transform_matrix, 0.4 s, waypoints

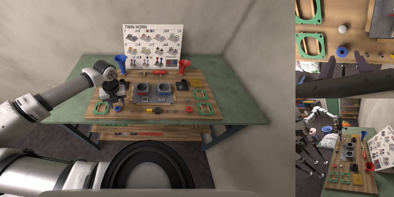R 581 160 933, 0 0 -100, 26 -97 0, 50. Base. Head 0 52. Camera 245 0 1424, 61 0 -79, 0 -100 0
matrix: 0.966 0.258 0.004 0.581 0.258 -0.966 0.004 0.160 0.005 -0.003 -1.000 0.933; gripper: 0.050
base: 0.000 0.000 0.000
head: 0.001 0.914

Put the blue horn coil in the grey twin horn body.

matrix: 0.966 0.258 0.004 0.582 0.258 -0.966 0.005 0.168 0.005 -0.003 -1.000 0.903; gripper: 0.030
